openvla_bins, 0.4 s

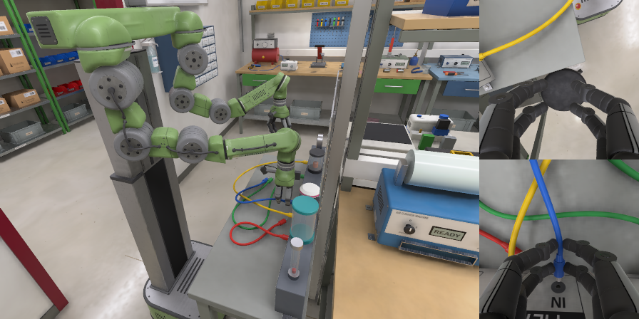R 169 153 955, 5 86 52, 28 -51 82, 3, tips 19 -7 147, 18 12 147, -18 12 145, -18 -13 145. L 197 -134 1263, 5 85 52, -76 -30 57, 30, tips 18 23 147, 18 -23 146, -18 -23 146, -18 23 147. Base. Camera 681, -5 -85 -52

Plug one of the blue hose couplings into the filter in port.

140 130 124 128 128 128 0 128 128 128 128 128 128 128 128 128 128 128 128 128 128 128 128 128 128 61 128 128 128 128 128 128 128 128 128 128 128 128 128 128 128
